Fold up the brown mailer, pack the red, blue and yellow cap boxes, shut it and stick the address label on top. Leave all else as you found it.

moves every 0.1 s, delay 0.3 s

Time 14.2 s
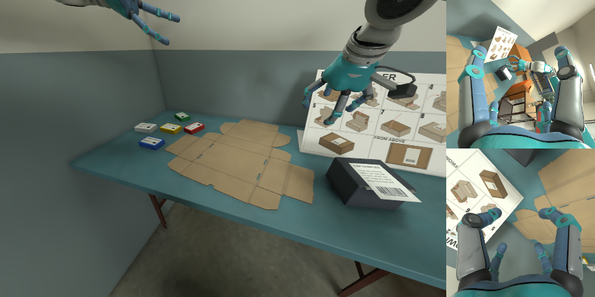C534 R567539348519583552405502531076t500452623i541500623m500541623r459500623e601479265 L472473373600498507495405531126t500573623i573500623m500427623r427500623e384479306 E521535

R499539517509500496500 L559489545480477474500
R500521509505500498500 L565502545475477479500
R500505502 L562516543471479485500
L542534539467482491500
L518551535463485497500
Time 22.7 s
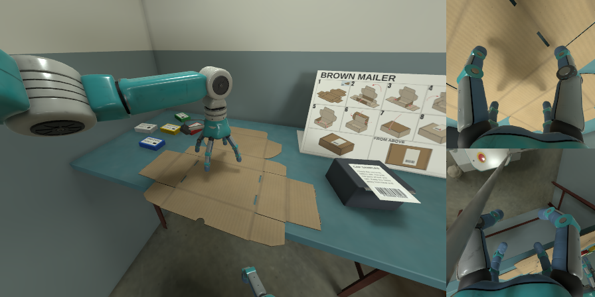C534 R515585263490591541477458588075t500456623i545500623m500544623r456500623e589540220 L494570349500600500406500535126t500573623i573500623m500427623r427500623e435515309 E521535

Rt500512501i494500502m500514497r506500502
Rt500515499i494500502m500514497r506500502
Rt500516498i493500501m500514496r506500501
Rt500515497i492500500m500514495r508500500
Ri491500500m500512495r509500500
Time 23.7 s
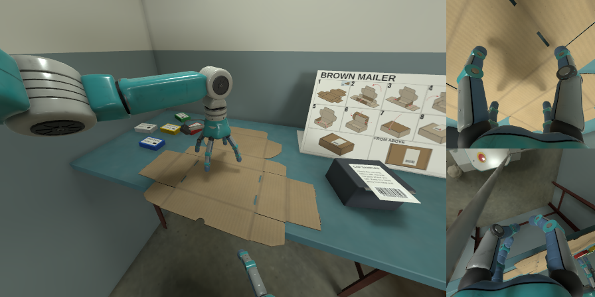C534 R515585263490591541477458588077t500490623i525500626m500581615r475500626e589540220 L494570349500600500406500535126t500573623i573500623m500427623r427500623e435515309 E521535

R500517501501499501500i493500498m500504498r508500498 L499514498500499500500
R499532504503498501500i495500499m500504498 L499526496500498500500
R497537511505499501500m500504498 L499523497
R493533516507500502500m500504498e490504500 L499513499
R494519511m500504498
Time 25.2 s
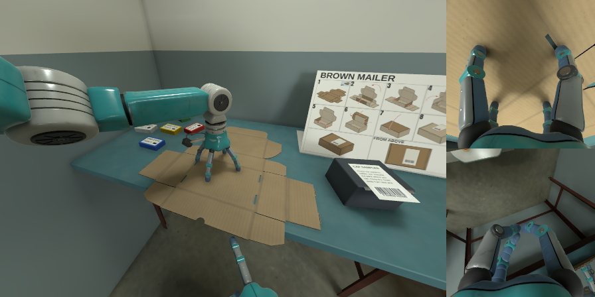C534 R513600275487587547476451584095t500490623i510500623m500598606r490500623e586540223 L494580349500600501406499534126t500574623i574500623m500427623r427500623e437518307 E521535

R511469508492491497500m500502498
R512470512492490497500m500503497e514477528 Li498500500
R514472517492490496500 Li497500500
R515475520492490495500m500506495 Lt500497501
R516478523492491495500m500508493 Li497500501r501500500
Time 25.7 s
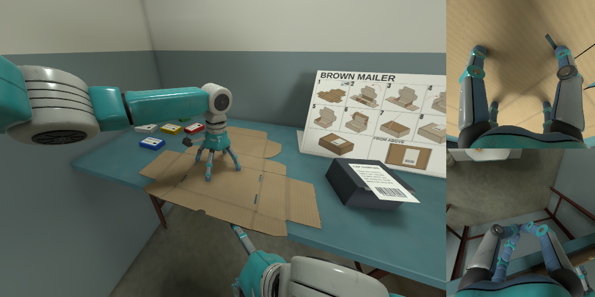C534 R517587278485593534462463585088t500490623i510500623m500592612r490500623e592531235 L494579349499600500406499533126t500574623i574500623m500427623r427500623e437518307 E521535

R516482526492491495500m500509492 Lr502500501
R516486528493490495500 Li497500502
R517491529493491495500m500509492 Lm500501501
R515495527493492495500 Lt500496502
R512497523495494495500m500508493
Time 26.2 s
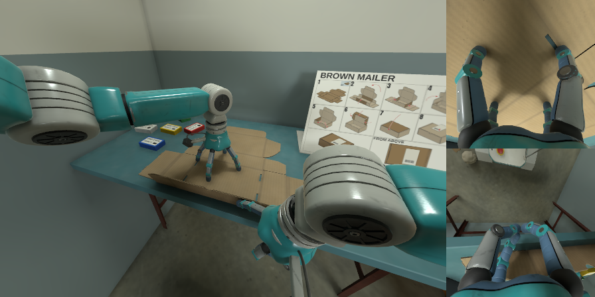C534 R525576288489598516443480580086t500490623i510500623m500590613r490500623e595518249 L494580349499600501405499533126t500574623i573500622m500427623r426500623e437518307 E521535

R509499517497496496500 Lr503500501
R507501512497498497500 Lm500502500
R505501507498499498500m500504497
Lt500496501
Rm500503497 Lt500495501
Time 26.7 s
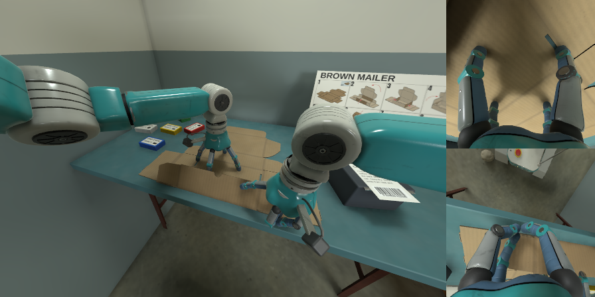C534 R531575299495600505431493572093t500490623i510500623m500596608r490500623e592512256 L494580349500600501405499533126t500573623i573500623m500427623r427500623e437518307 E521535

Rm500501499
Rm500501499 Lt500495502r503500502
Rm500502498
Rm500501498 Lm500502501r504500502
Rm500501499
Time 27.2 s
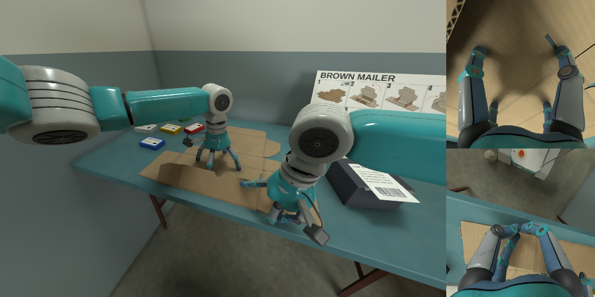C534 R532574300495600504430494571096t500490623i510500623m500599605r490500623e592512256 L494580349499600500406499533126t500573623i573500623m500427623r426500623e437518307 E521535

Rm500499501 Li497500502r504500501
R501500500m500496503
R500498492500500500500m500498501 Lt500495502m500502501r504500501
R500497481500499500500m500497502
R504501469498496498500m500498502 Li497500501
R510505464497494496500m500501500 Lt500495502
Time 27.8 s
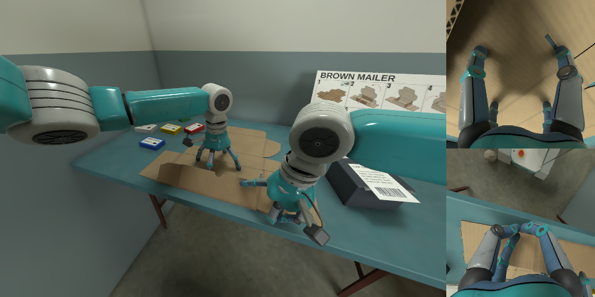C534 R532574297495600505429493570093t500490623i510500623m500597607r490500623e593512255 L494580349499600500405499533126t500573623i573500624m500427623r427500623e437518307 E521535

R521506472496493496500m500503498
R532505484496492496500m500502498
R537504493497493496500
R536503500497493496500
R528498514498491498500
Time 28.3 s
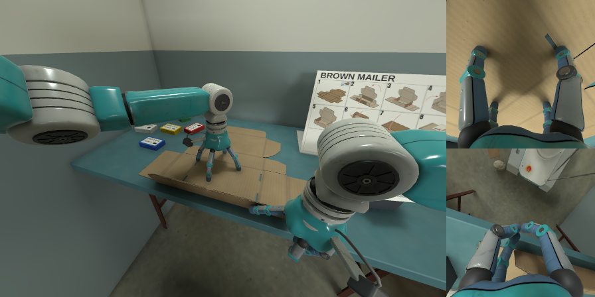C534 R541576284501600500421501562095t500490623i510500623m500598607r490500623e603512249 L494580349499600500406499533126t500573623i573500623m500427623r427500623e437518307 E521535

R518492529499490499500 Li497500501
R507490537500490499500m500499500 Lt500494502r504500502
R498492538500489500500 Lm500502502
R489493536500488500500 Li496500501r505500502
R481494532501487500500m500504497
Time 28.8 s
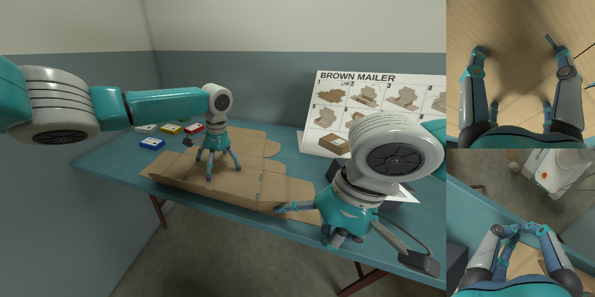C534 R554574295505600497411505545092t500490623i510500623m500596608r490500623e606506251 L494580349499600501406499533126t500573623i573500623m500427623r427500623e437518307 E521535

R472496523501486500500m500504497 Lm500503501
R467498513501486500500m500504497
R469502503500487500500m500505496 Lm500503500
R478505499500490501500e484500507
R502499508502501505500m500504496
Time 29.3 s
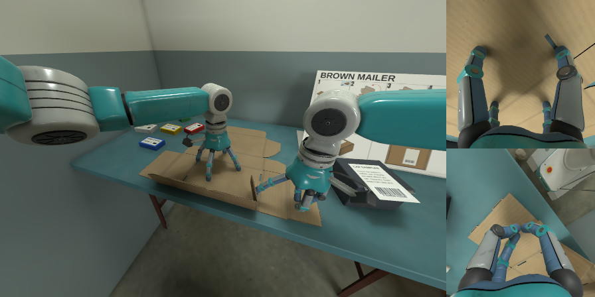C534 R543573308505600499403505523092t500490623i510500623m500596608r490500623e592503261 L494579349500600501406499533126t500573623i573500623m500427624r428500623e437518307 E521535

R527490518503511510500m500499500 Lr504500501
R542484514503510514500m500500499
R543480505503505515500m500502498
R527486500502501509500m500504496
R509495499501500503500
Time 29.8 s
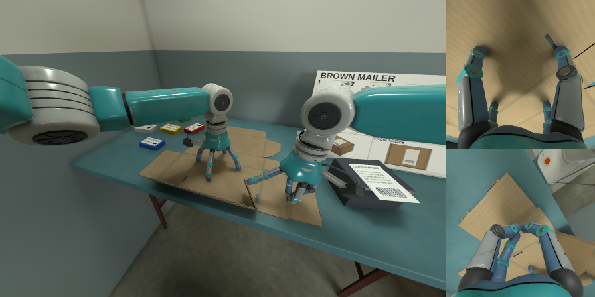C534 R548570312491600503404491526094t500490623i510500623m500598607r490500623e599502258 L494580349499600501406499533126t500573623i573500623m500427623r428500623e437518307 E521535

Rm500501499 Lr503500502
hold
hold
hold
R499500501
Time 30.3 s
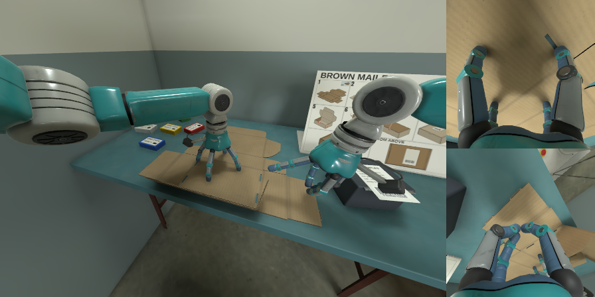C534 R554567312483598505405482526097t500490623i510500623m500601604r490500623e607501254 L494580349499600501406499533126t500573623i573500623m500427623r427500623e437518307 E521535

Li496500502
Lm500503502
hold
Lr503500501
hold
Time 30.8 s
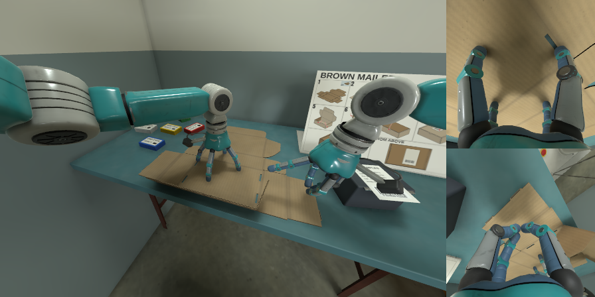C534 R554567313483598505405482527097t500490623i510500623m500601604r490500623e606501254 L494580349499600501406499533126t500573623i573500623m500427623r427500624e437518307 E521535

R503498499500497501500 L498499498
R508495497500490502500 L497485498
R512493497501484504500 L496468490m500503500r503500500
R513492499503481505500 L492454476500499499500t500502499i502500499m500499499r499500499
R512494504505481504500 L486459459t500505499i503500499r497500499
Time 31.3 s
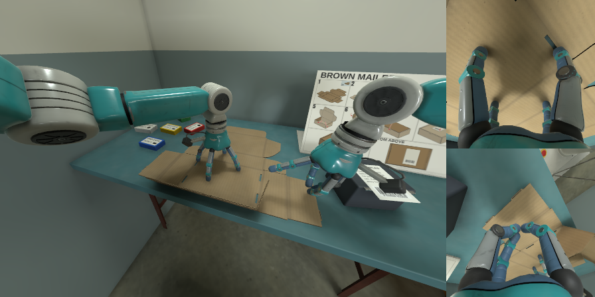C534 R556566312481598504404481520097t500490623i510500623m500601604r490500623e608501253 L494577348500600500406500533126t500568625i570500624m500429624r429500624e435517307 E521535

R508497510506482504500 L481475446500499500500t500505498m500497499e466506492
R506500514507484504500 L482499448e469506490
R505501516507485503500 L486524461e479512486
R505502517508485503500 L491537474
R504502518508485503500 L494537482
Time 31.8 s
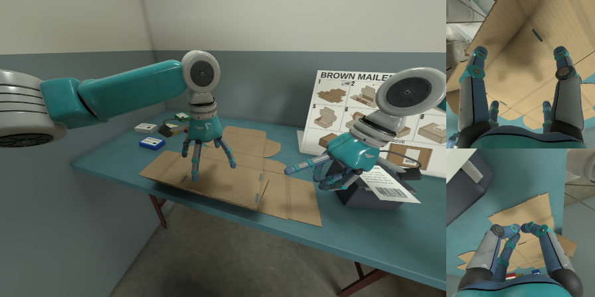C534 R561564316472596505405473485097t500490623i510500623m500601604r490500623e610500251 L487563327500600501405500532126t500572623i572500623m500428623r427500623e419519305 E521535

R504502518508486503500 L492527480
R504502517508486503500 L487512474
R503501516507487503500 L484502470
R502501514506489502500 L483499469
R502500509505493501500 L484499472
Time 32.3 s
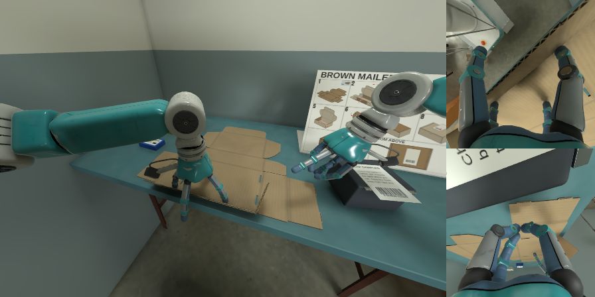C534 R564566327463592509417471453097t500490623i510500623m500601604r490500623e606501254 L481578312500600501405500532126t500573623i572500623m500427623r427500623e412526296 E521535

R501499503 L487499475
R501499500501499500500 L492499483
R500499499 L496499492
hold
hold
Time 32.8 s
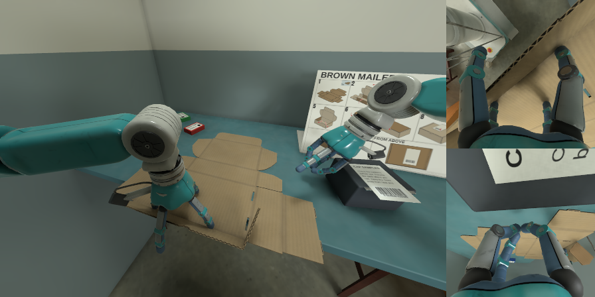C534 R565567330460591511422473444097t500490623i510500623m500601604r490500623e602502256 L475578300500600501405500532126t500573623i572500623m500427623r427500623e404528290 E521535

hold
Lm500501500
hold
R500498499
hold
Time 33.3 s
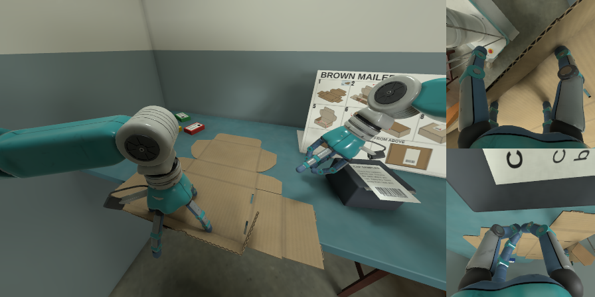C534 R564567330460591511422473444097t500490623i510500623m500601604r490500623e602502256 L475578300500600500405500532126t500573623i572500623m500427623r427500623e403528290 E521535

R500498499
R500498499
hold
L500500499t500495500i496500500m500505500r504500500
L501503499t500487500i488500500m500512500r512500500
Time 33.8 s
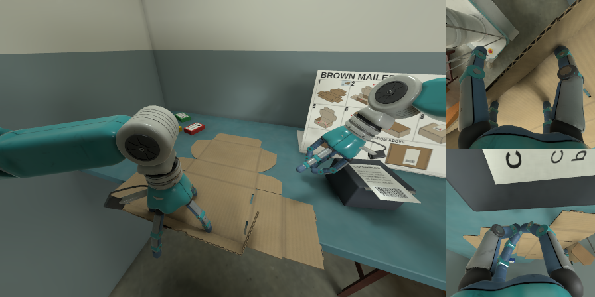C534 R564566330460591511422473444097t500490623i510500623m500601604r490500623e603502256 L475578300500600500405500532126t500573623i572500623m500428623r427500623e404528290 E521535

L501506499500499500500t500488500m500512500
L501505500t500497501i490500499m500512500r511500500
L501504502t500505501i490500499m500512500r514500501
L502504504i489500499m500512500r515500501
L502504504i490500500m500505500r515500501
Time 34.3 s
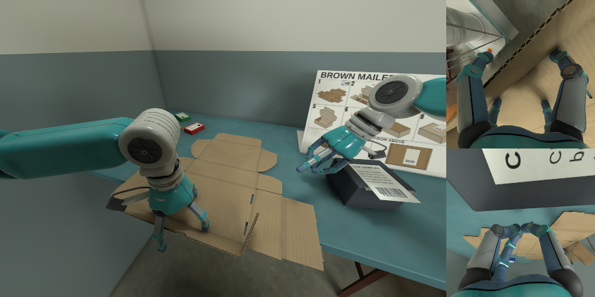C534 R565566330460591511422473444097t500490623i510500623m500601604r490500623e603502256 L475579300500600502405500531112t500565623i560500624m500440623r433500622e404528289 E521535

L501504504i501500500m500505500r516500501
L501505504t500492501i491500501m500508500r511500503
L501505504t500490501i489500501m500509500r511500503
L501506505
L501507505i492500500
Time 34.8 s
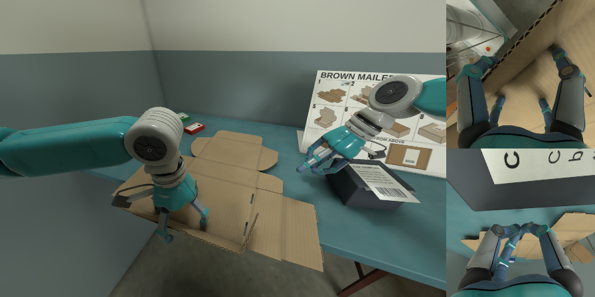C534 R565566330460591511422473444097t500490623i510500623m500601604r490500623e603502256 L476579303501600502405500531097t500565624i552500623m500454623r444500622e405528291 E521535

L501507505
L501508505
L501508505
L501509505
L501509505t500488499i488500499m500511498r509500499
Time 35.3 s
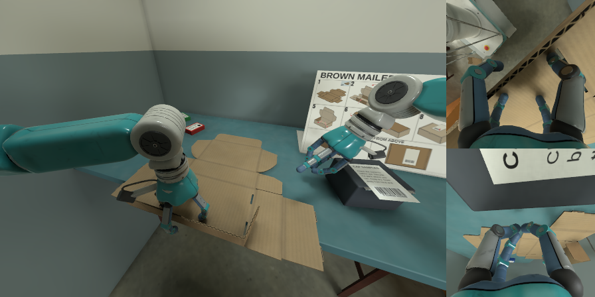C534 R564566330460591511422473444097t500490623i510500623m500601604r490500623e603502256 L477579305501600503405500531088t500560624i544500623m500459623r452500623e406527292 E521535

L501510506
L501510505t500487499i489500499m500511499r507500500
L501509504t500489500i487500498m500507499r506500500
Lt500490501i485500498m500506500r507500501
L500509502
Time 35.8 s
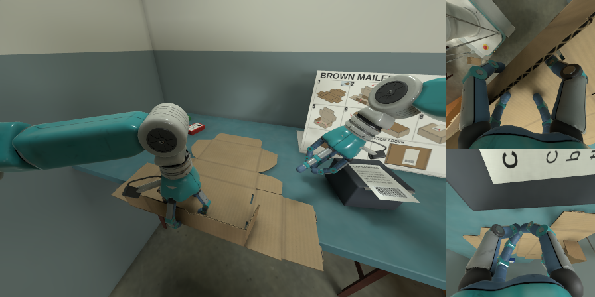C534 R564566330460591511422473444097t500490623i510500623m500601604r490500623e603502256 L478579308500600502405499531072t500554623i542500623m500469621r461500621e408527293 E521535

Lt500494501i487500499m500499501r503500502
Lt500497500i491500499m500495501r499500502
R501500501499500500500 L500510501502500498500t500498500i492500499m500493501r498500501
R501501500 L499510500507500496500t500499500i493500499m500492501r497500501
L499511500511501495500i493500500r496500502
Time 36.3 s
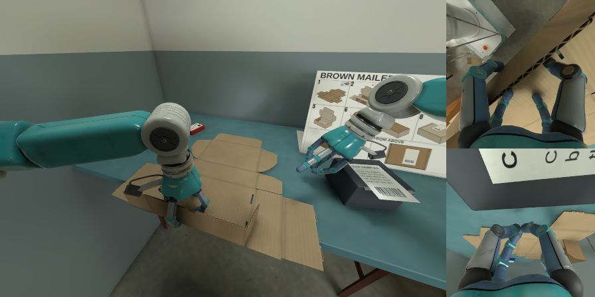C534 R565566330460591511422473444097t500490623i510500623m500601604r490500623e603502256 L478579308500600502405499531067t500553623i543500623m500472621r461500621e408527293 E521535

L499512500513500494500i494500500m500493501r495500502
L499512500515500494500
L499512501515500494500t500500501
L499512502515500494500i494500500m500495502
L500511502515500494500r494500502
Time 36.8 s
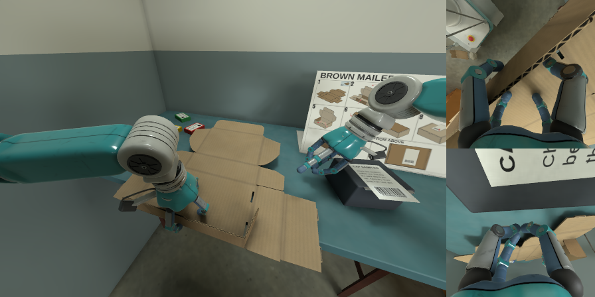C534 R565567330460591510422473444097t500490623i510500623m500601604r490500623e603502256 L478581307509595530405499531072t500553623i544500623m500468621r461500621e402529288 E521535

L500511503515500494500
L500511504515500494500
L500511505515500494500i495500500
L500510505515500494500
L501510506515500494500
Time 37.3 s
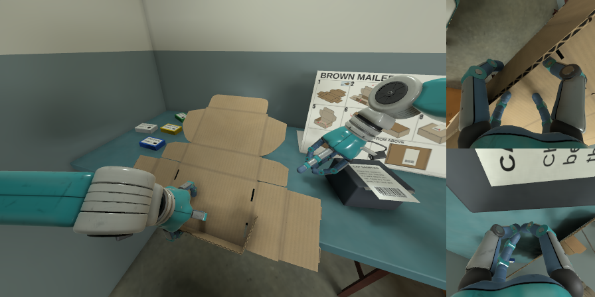C534 R565567330460591510422473444097t500490623i510500623m500601604r490500623e603502257 L478583307518581555405499531073t500553623i544500623m500467622r461500621e397533278 E521535

L501509506515500494500
L501508507512500495500
R498500502 L501506507509500496500
R486500506 L501505507505500498500
R473499509 L501503507
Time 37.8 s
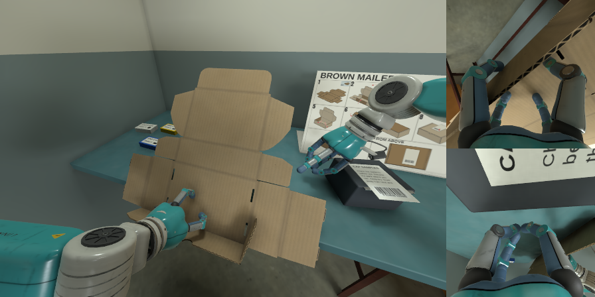C534 R565566330460591510422473444097t500490623i510500623m500601604r490500623e603502257 L478585307525560576405500532073t500553623i543500623m500467622r460500621e395536268 E521535

R468497511 L501501508
R469495511 L502498509
R469492511 L502496510
R471490510e480491512 L502495511
R482493506 L502495511
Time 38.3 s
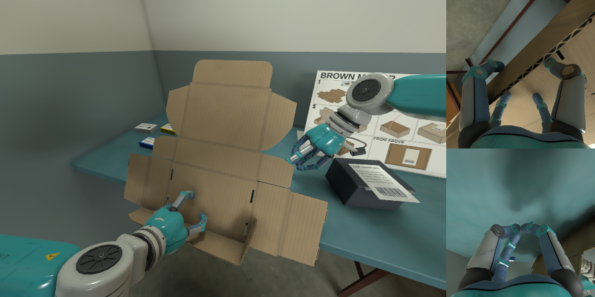C534 R550565335460591510422472444097t500490623i510500623m500601604r490500623e594501262 L478585307526556579405500532074t500553623i543500623m500466622r460500622e395536266 E521535

L502495511
L502496510m500496501
hold
hold
L502499508
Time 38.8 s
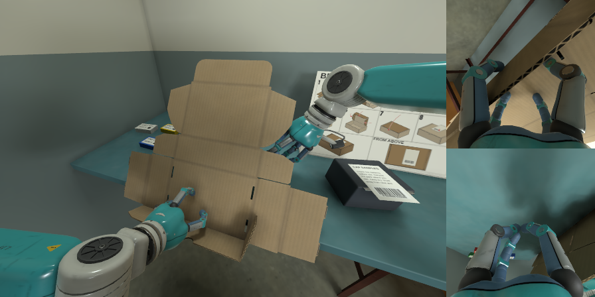C534 R543563337460591510422473444097t500490623i510500623m500601604r490500623e588499265 L478583308526556578405500532074t500553623i543500623m500466622r459500622e394536267 E521535

hold
hold
R501501502
hold
R500500502
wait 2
